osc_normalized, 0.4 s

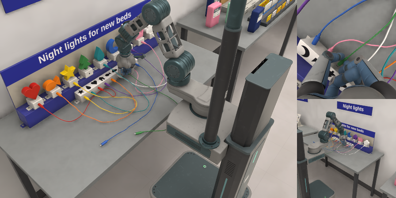R 590 -4 32, 14 -14 -98, 2 99 -14, 3, tips 0 -21 159, -16 0 129, 0 1 145, 22 0 96. Base. Camera -391 924 1056, 49 -56 -67, -75 -66 0

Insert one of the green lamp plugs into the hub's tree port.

[0.025, 0.001, -0.001, 0.000, 0.000, 0.000, 1.00, 0.000, 0.000, 0.000, 0.000, 0.000, 0.000, 0.000, 0.000, 0.000, 0.000, 0.000, 0.000, 0.000, 0.000, 0.000]
